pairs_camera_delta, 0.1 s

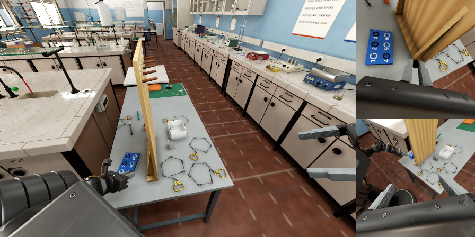R 312 80 326, -72 24 65, 45 -55 70, 110. L -236 274 678, 37 8 92, 92 10 -38, 15. Base. Camera 790, 0 -79 -61

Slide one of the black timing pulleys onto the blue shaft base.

R: position x=+0 y=+0 z=+0 | L: position x=-38 y=-32 z=+16 rotation rx=-3.5 ry=-4.3 rz=+5.5 grip=-15 | base forward=+0 left=+0 turn_left=+0.0
